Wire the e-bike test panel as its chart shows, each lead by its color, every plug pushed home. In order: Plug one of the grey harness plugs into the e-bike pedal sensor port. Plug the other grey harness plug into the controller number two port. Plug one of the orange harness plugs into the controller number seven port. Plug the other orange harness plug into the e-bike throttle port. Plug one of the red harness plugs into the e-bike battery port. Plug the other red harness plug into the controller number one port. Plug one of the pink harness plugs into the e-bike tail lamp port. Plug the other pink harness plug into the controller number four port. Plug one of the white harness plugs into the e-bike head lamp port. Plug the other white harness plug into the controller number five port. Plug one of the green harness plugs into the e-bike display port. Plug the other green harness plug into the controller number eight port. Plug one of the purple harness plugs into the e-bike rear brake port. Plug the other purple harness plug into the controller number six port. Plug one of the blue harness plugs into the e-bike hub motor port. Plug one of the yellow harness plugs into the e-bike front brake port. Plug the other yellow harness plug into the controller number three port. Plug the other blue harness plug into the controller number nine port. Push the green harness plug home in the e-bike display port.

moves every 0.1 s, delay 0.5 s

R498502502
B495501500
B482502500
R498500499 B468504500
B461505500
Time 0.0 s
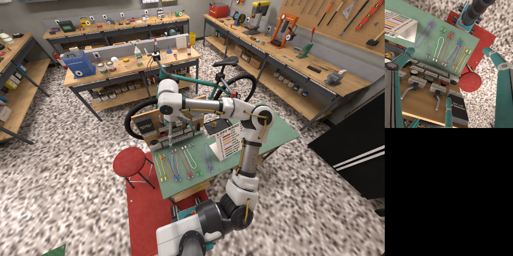C553 R475653355500600501405500470175t500404700i583548700m417548700e560600341

B465505500
B478503500
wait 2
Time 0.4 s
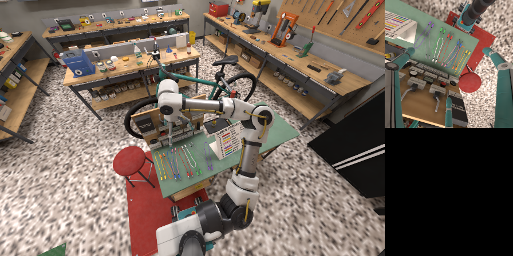C553 R475653354500600500405500470175t500404700i583548700m417548700e559600342

hold
hold
hold
hold
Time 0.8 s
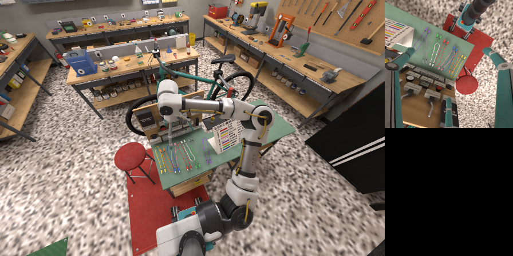C553 R475653356500600501405500470175t500404700i583548700m417548700e560600343

hold
hold
hold
R498502501
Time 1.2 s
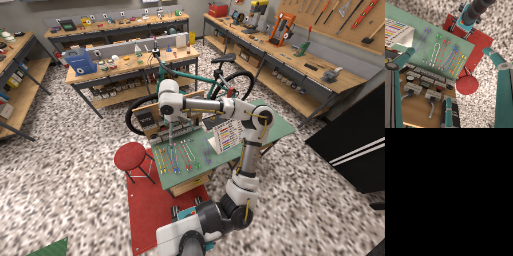C553 R475653355500600501405500470175t500404700i583548700m417548700e560600341

R498503502
R499507505500501499500
R500514509500503499500e514504499
R501525514501505499500e515512505
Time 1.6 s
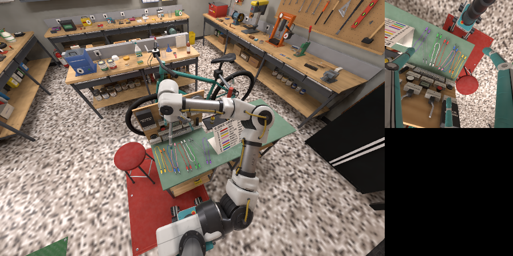C553 R475653355500600500405500470175t500404700i583548700m417548700e560600341

R503536519501506499500e517521510
R505547522502508498500e518529513
R507556523502510498500e519536515
R508563522502511498500e520542516
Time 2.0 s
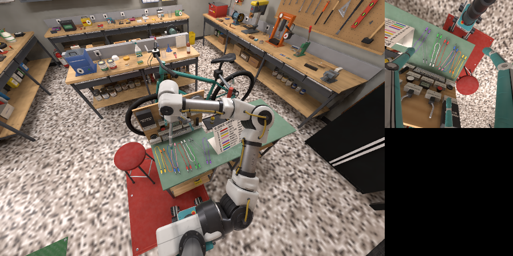C553 R475655356501600501404501471175t500404700i583548700m417548700e560601342

R509569520503511499500e523548516
R510573517503512499500e524551514
R511575512503512500500e525555511
R511574507503513500500e526554507
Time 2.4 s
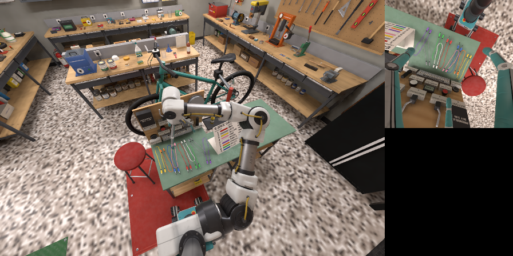C553 R478669362503600502402503480175t500404700i583548700m417548700e562611348

R511571502503512501500e528555503
R510566498504512502500e528551499
R510561494503511502500e528550496
R509553491503510502500e525543494
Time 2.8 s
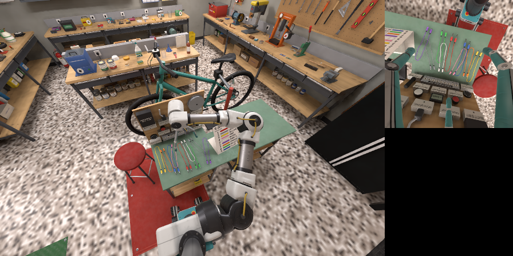C553 R482693368505600505400505494175t500404700i583548700m417548700e566630355

R507545490502508502500
R506536491502507502500e522528491
R504528492501505502500e520522491
R502519495e518516492
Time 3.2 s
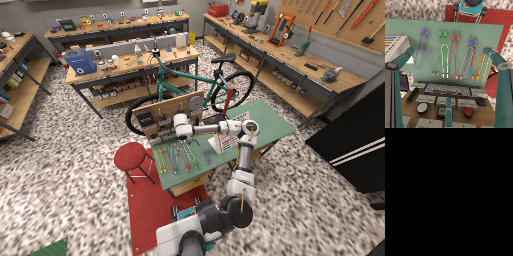C553 R486716368504600508400503509175t500404700i583548700m417548700e572650357

R500511497500502501500
hold
hold
hold
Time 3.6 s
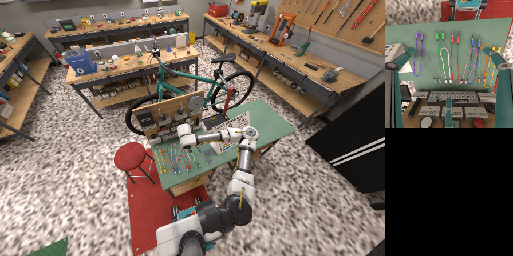C553 R489729365502599510402501517175t500404700i583548700m417548700e576661355

hold
hold
R498502502
R497502503
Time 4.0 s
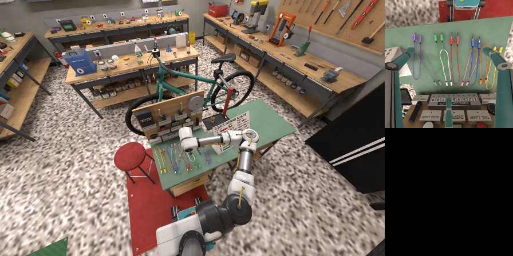C553 R489732363502600510402500519175t500404700i583548700m417548700e577664355

hold
R497502502
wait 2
Rt500504499i497498499m503498499
Rt500508501i491495502m509495502
Rt500525506i478488506m522488506
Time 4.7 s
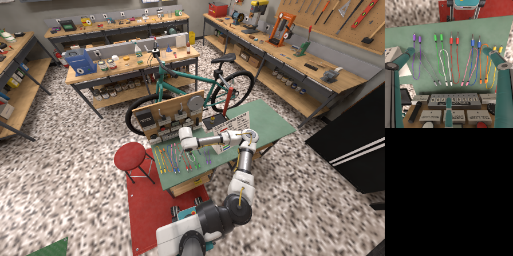C553 R489732364502600510402500519175t500404700i583548700m417548700e577664355

Rt500525505i478488505m522488505
Rt500525504i478487504m522487504
Rt500524502i478487502m522487502
Rt500520500i479487501m521487501
Rt500514498i479487499m521487499
Rt500509498i479488498m521488498
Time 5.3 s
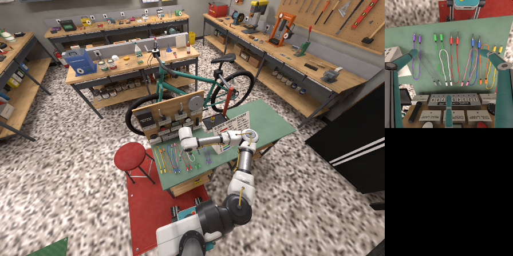C553 R489732364502600510402500519140t500424704i566539704m434539704e576664355

Rt500509497i479488496m521488496
Rt500509497i479488495m521488495
Rt500509497i485492496m515492496
Rt500506497
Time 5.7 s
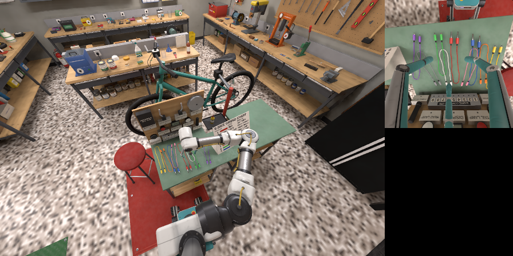C553 R489732364502600510402500519076t500454705i538522706m462522706e576664355

hold
R499504505500499500500
R500508511501496501500
R501515521502491503500
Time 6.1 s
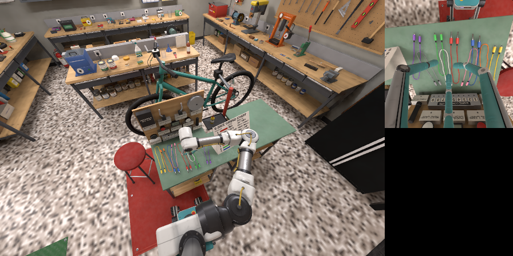C553 R489732364502600510402500519021t500468701i508505701m492505701e576664355

R503523533504486505500
R504531544505482506500
R506538554507478507500
R506541560508475507500
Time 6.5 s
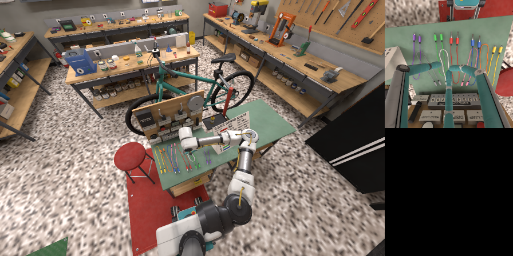C553 R489732365501599510402500518016t500471699i506504700m494504700e577665355

R507543563510474508500e527511483
R507544563511474508500
R507546562512475507500
R507546559513476506500
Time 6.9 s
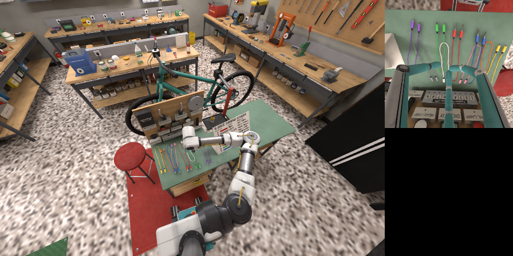C553 R489740376494599514400494502016t500471699i506504700m494504700e582669352

R506545555513477506500
R505543550513479505500
R505542544513481505500
R504537536511484503500
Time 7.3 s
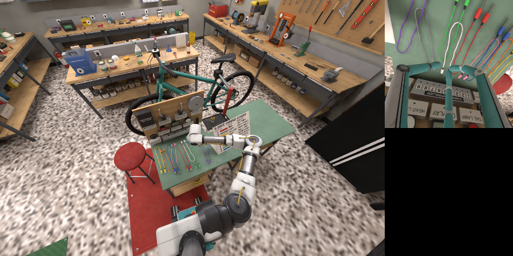C553 R491754397480596520405486471016t500471699i506504700m494504700e586675349

R503530527509488503500
R500519518506493502500
hold
hold
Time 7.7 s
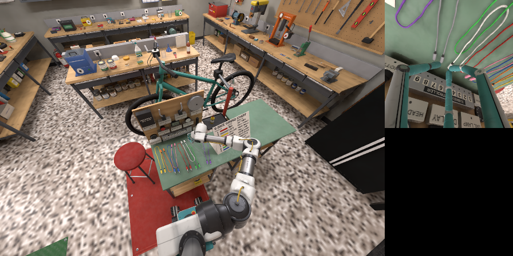C553 R492770417467590527419487443016t500471699i506504700m494504700e584681348

hold
hold
R500508503
R500514503500499499500
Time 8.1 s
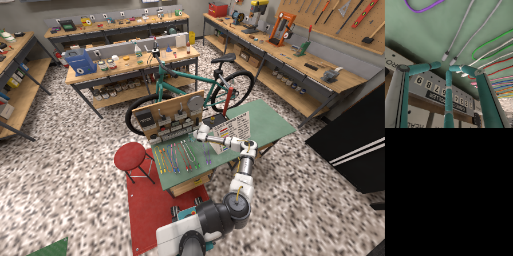C553 R493777423461587529426490434016t500471699i506504700m494504700e582685347

R500520503
R499523503499499499500e507501496
R499522503
R499519503
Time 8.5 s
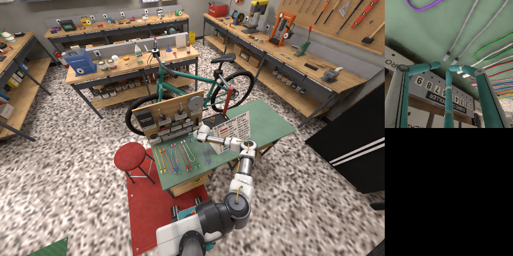C553 R493777424461587530426490433016t500471699i506504700m494504700e582685347

R500516502
R499514502
R499510502
hold
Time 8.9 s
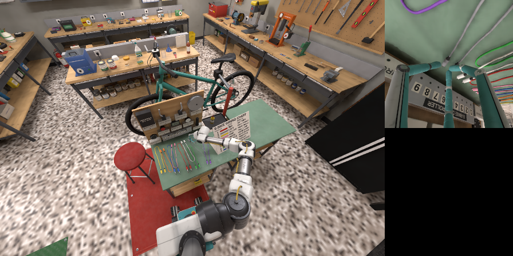C553 R493783424461587529427490433016t500471699i506504700m494504700e580687348

Rt500500501i500499499
Rt500499501
Rt500499501
Rt500498501
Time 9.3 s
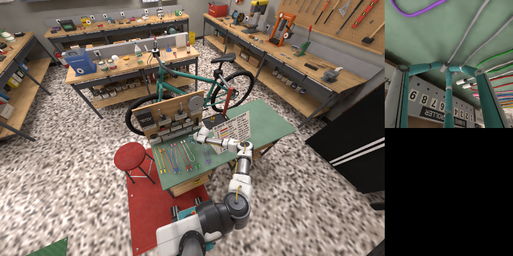C553 R493788425461588529427490433015t500472699i506504700m494504700e579689348

Rt500505500i496498500m504498499
hold
Rt500506500
Rt500505500
Rt500505500
Rt500501500m502499499
Rt500507497i489495495m511494495
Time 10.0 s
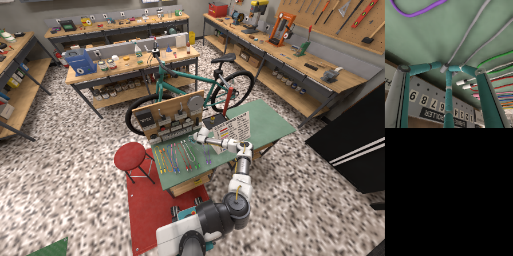C553 R493787425462588530427491433012t500474700i505502700m495503700e579689348

Rt500514495i480489490m520489490
Rt500519494i474486487m526486487
Rt500512497i482490492m518491492
R499503502t500512496i481490491m519490491
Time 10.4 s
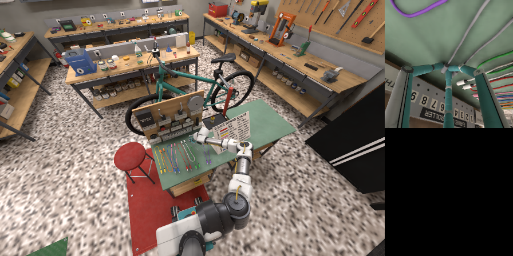C553 R493788425462587530427491433008t500479700i505502700m495502700e579689348

R499504502t500511497i482491492m518491492
R499505502
R499506502t500512497i481490491m519490491
Rt500514495i479488489m521489489
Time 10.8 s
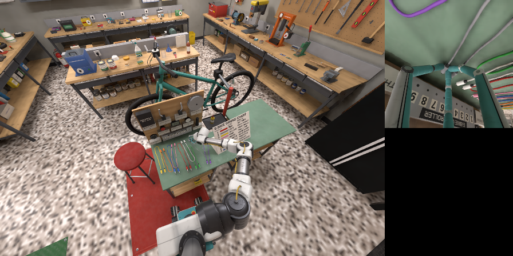C553 R493788424462588529427490433005t500481698i504501699m496501699e578689348

R499506502t500516495i476487488m524488488
Rt500517494i475486487m525487487
R499506502
Rt500516495
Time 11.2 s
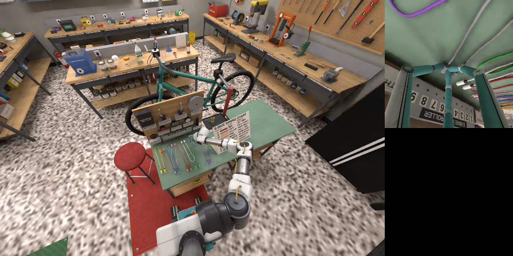C553 R493788425461587529427490433005t500481698i504501699m496501699e578689348

hold
hold
hold
R499504502
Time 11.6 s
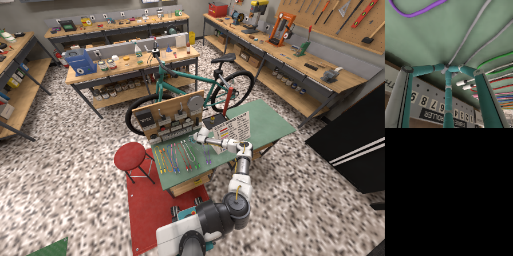C553 R493788425461587530427490433004t500482698i503502699m496501699e578689348

R499503502
R499502502
R499501502
R499500502
R499499502t500513496i479488489m521489489
R500496500503503500500t500510498i482490492m518491492
R501492497506506500500
R504490493512512502500t500511497
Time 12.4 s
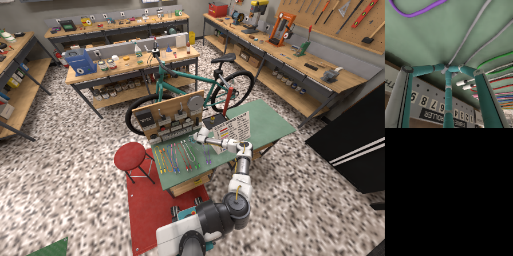C553 R493788425462588529427490433004t500482698i503502699m496501699e578689348

R505489489517516504500
R505489487521519506500t500512496i481490490m519490491e540535456
R505486486524521508500t500514496i478488489m521489490
R506485485527523510500t500516495i476487488m524488488
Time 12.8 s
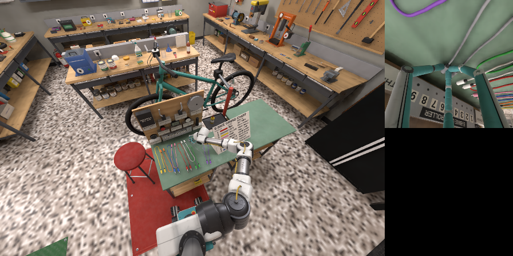C553 R494786424463587533425492435005t500481699i504501700m496501699e581689347

R509481482528520512500t500517494i475486487m525487487
R514475476528514512500e532531444
R521467471527508511500
R525463467525504510500t500516495
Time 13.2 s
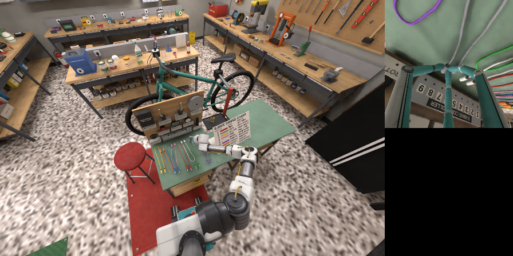C553 R496782422467578553415500448005t500481698i504501700m496501699e589699337

R527461466524502508500
R526460467523500508500
R523457471521500507500
R518451479517500505500
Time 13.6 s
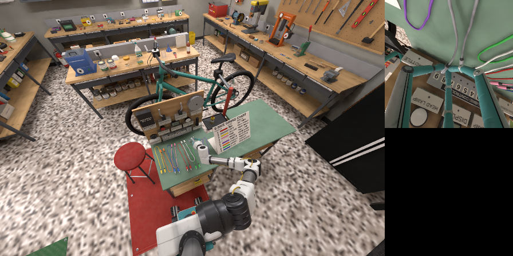C553 R500773417473553580406501467004t500482698i503502700m496501699e596712321

R511446490512500503500e529465490
R505443503505500501500
R498441517501500500500t500510497i482490491m518491491
R492440531498500499500m518491492
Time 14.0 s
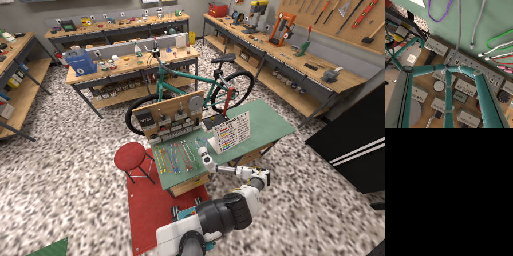C553 R509757406471527592405500470004t500482698i503502700m496501699e607709310

R489439540
R488440542498500499500
R489440538498500499500
R491440532497500499500e505470515
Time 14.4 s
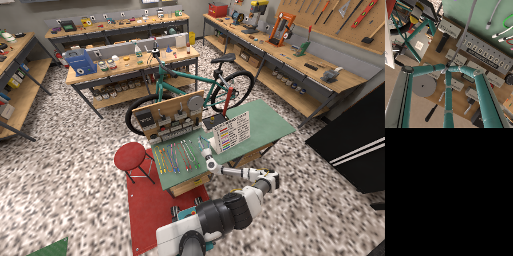C553 R513737403470515594405500470004t500482698i503502700m496501699e613701310

R493439527497500499500
R495440522497500499500
R496440518497500499500
R497440513497500499500
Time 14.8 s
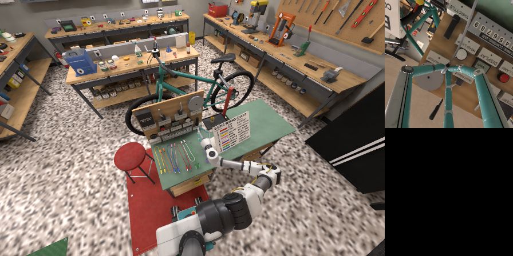C553 R510716416470517594405500469005t500482698i504502700m496501699e611697317

R498440509497501499500
R499440505497501499500
R500441501497500499500
R502444497497500499500e512465499
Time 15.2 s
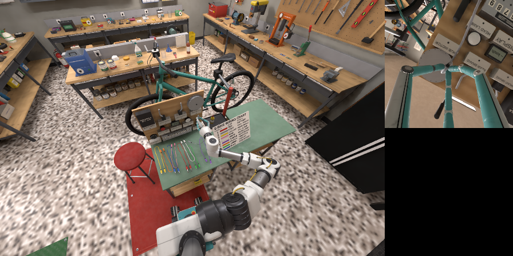C553 R508695424470520593405500469005t500482698i504502700m496501699e609689324

R502451495498500499500e512467497
R502463496
R501476498499500499500
R500488500
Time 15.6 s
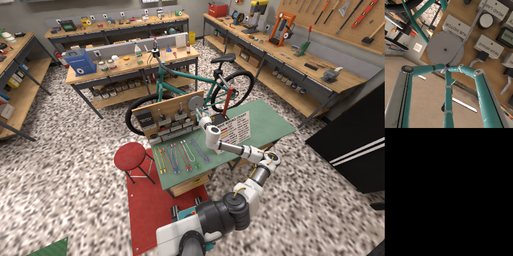C553 R508675427471524593405500470005t500482698i504502700m496501699e607682330

hold
hold
hold
hold
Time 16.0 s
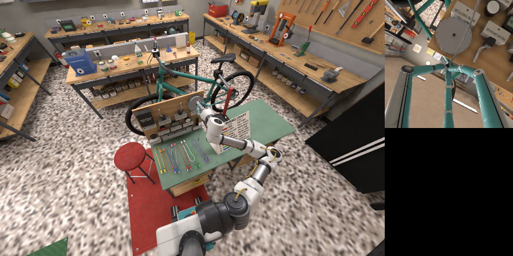C553 R509658425471526592405500469005t500482698i504502700m496501699e606675333

hold
hold
hold
hold
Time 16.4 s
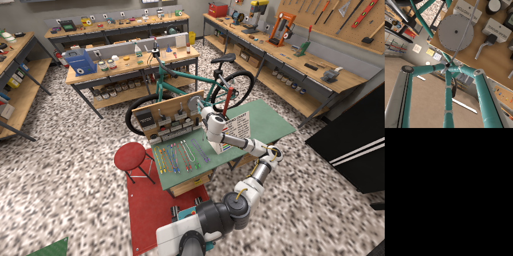C553 R509657424471527592405501469005t500482698i504502700m496501699e606674333

hold
hold
hold
hold
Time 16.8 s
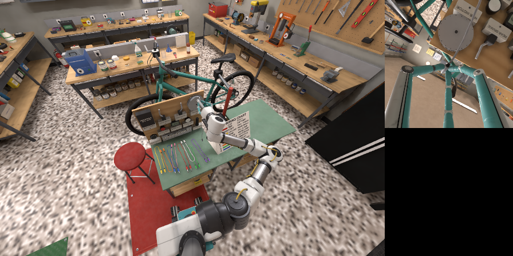C553 R509657424471527592405501469005t500482698i504502700m496501699e606674333

hold
hold
hold
hold
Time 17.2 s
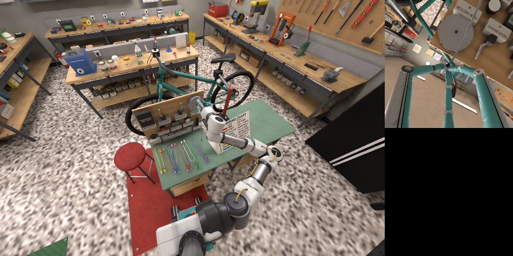C553 R509657424471527592405501469005t500482698i504502700m496501699e606674333

hold
hold
hold
hold
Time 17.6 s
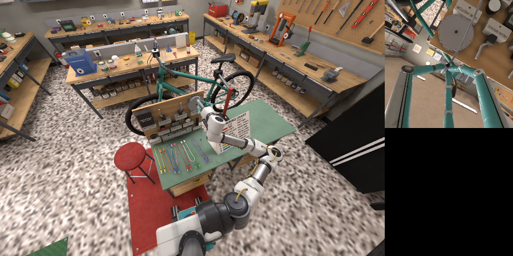C553 R509657424471527592405501469005t500482698i504502700m496501699e606674333

hold
hold
hold
hold
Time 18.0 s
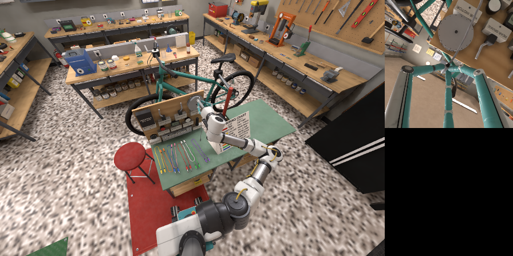C553 R509657424471527592405501469005t500482698i504502700m496501699e606674333

hold
hold
hold
hold
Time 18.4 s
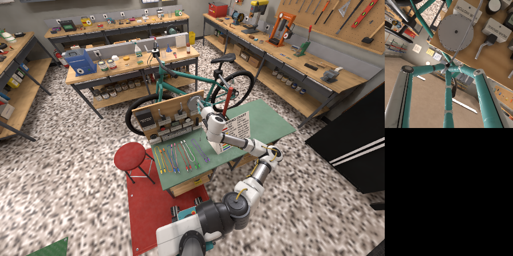C553 R509657424471527592405501469005t500482698i504502700m496501699e606674333

hold
hold
hold
hold
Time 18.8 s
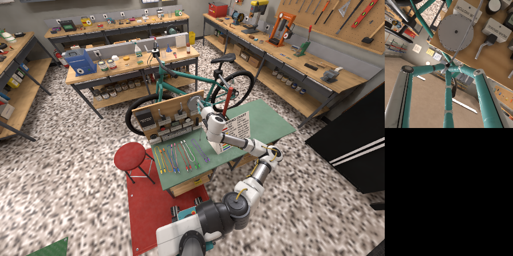C553 R509657424471527592405501469005t500482698i504502700m496501699e606674333

hold
hold
hold
R497501498497500499500
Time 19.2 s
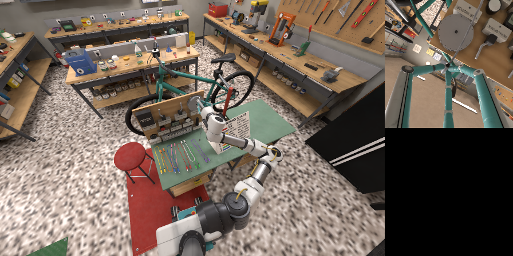C553 R509657424471527592405501469005t500482698i504502700m496501699e606674333

R495501494493500498500
R493501489490500497500
R493501486488500497500
R493502483488500496500
R494502481488500496500
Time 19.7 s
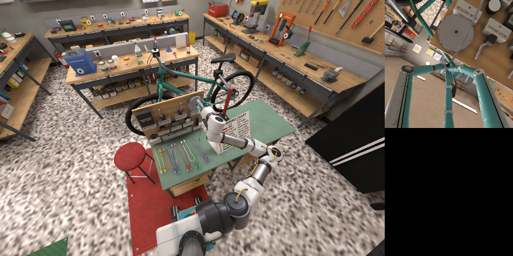C553 R509657424471528591405501469005t500482698i504502700m496501699e606674333

R494502480487500496500
R494501479487500496500
R495501477487500496500
R495502476487500495500
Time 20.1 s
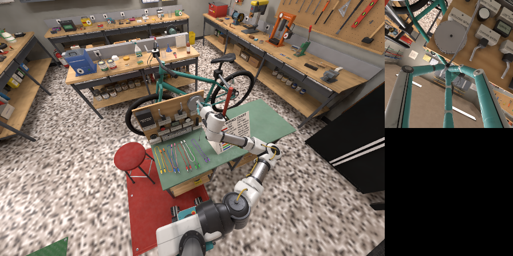C553 R508658419472539588405500469005t500482698i504502700m496501699e603671336

R496502475487500496500t500511497i481489491m519490491
R495503474487500496500
R493506475488500496500i482490491m518491491
R490512477488500496500
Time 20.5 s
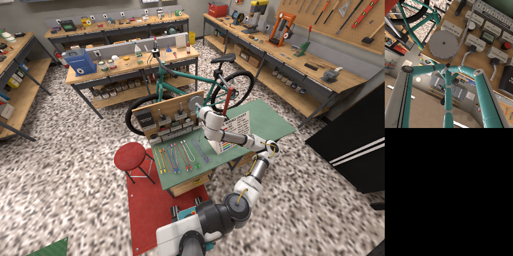C553 R507659411474553581405500469005t500482698i504502700m496501699e600667340

R483522483489500496500
R477532489490500497500m518491492
R472539492491500497500
R471542493491500498500
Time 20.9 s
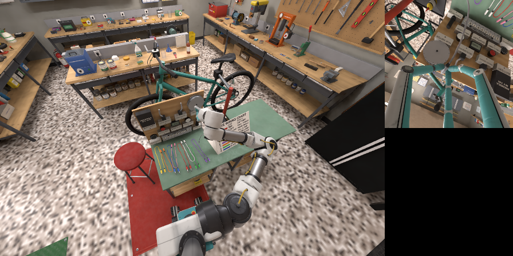C553 R506661401477565572405500469005t500482698i504502700m496501699e597663343

R470542492492500497500
R468543492492499498500
R462547492493498498500
R456551492494497498500e480516508
